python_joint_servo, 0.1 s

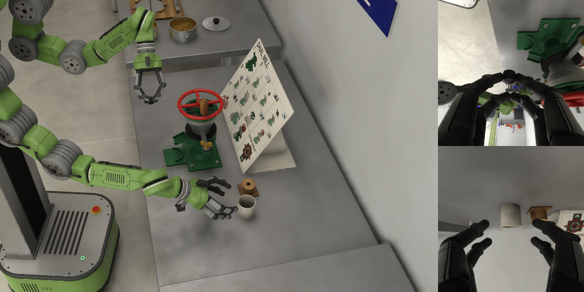R joints 17 13 30 58 50 -62 -114, 748 -281 77, 81 22 -54, -26 97 0, 73, tips 19 -44 147, 18 44 147, -18 45 147, -18 -44 147. L joints -5 -19 82 67 97 -143 -85, 484 13 227, 14 -62 -78, 97 23 0, 16, tips 19 12 146, 18 -20 147, -18 -8 144, -18 6 144. Torso joints 673. Base. Camera 761 -1245 1290, -3 70 -71, 100 5 1
right.servo_j([0.290, 0.221, 0.515, 1.019, 0.881, -1.081, -1.984])
right.gripper.move(0.073)
right.move_thumb(0.019, -0.044, 0.147)
right.move_index(0.018, 0.044, 0.147)
right.move_middle(-0.018, 0.045, 0.147)
right.move_ring(-0.018, -0.044, 0.147)
left.servo_j([-0.079, -0.340, 1.435, 1.170, 1.686, -2.502, -1.480])
left.gripper.move(0.016)
left.move_thumb(0.019, 0.012, 0.146)
left.move_index(0.018, -0.020, 0.147)
left.move_middle(-0.018, -0.008, 0.144)
left.move_ring(-0.018, 0.006, 0.144)
torso.move(0.673)
base.move(0.000, 0.000, 0.000)

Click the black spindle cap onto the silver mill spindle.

right.servo_j([0.290, 0.222, 0.515, 1.018, 0.881, -1.080, -1.985])
right.move_thumb(0.019, -0.045, 0.147)
right.move_index(0.018, 0.045, 0.147)
right.move_ring(-0.018, -0.045, 0.147)
left.servo_j([-0.097, -0.228, 1.508, 1.051, 1.679, -2.523, -1.364])
left.gripper.move(0.001)
left.move_thumb(0.019, 0.005, 0.143)
left.move_index(0.018, -0.009, 0.144)
left.move_middle(-0.018, -0.004, 0.142)
left.move_ring(-0.018, 0.004, 0.143)
